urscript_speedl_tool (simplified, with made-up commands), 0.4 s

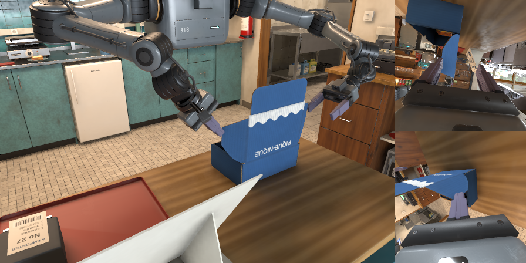R 49 336 743, 55 76 33, -65 64 -41, 0. L 401 346 907, -76 47 -46, 52 0 -86, 80. Base. Camera 537, -1 41 91, 100 2 0

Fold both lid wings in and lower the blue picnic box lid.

right: speedl(in_tool([-0.060, -0.045, 0.036, 0.00, 0.00, 0.00]), a=5)
right: rq_move(255)
left: speedl(in_tool([-0.028, -0.058, 0.049, 0.00, 0.00, 0.00]), a=5)
left: rq_move(39)
set_base([0.000, 0.000, 0.000])
